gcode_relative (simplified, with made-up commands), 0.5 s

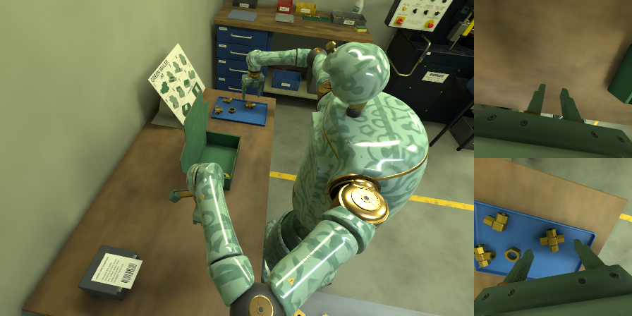R 400 -585 878, -1 0 -100, -88 -47 1, 79. L 442 231 946, 0 0 -100, -4 -100 0, 30. Base. Camera 345 560 1609, 6 -67 -74, -98 -16 7

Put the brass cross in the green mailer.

T1 G91 G1 X-0.7 Y3.1 Z-51.7 A0.1 B0.1 C-4.7 S73.5
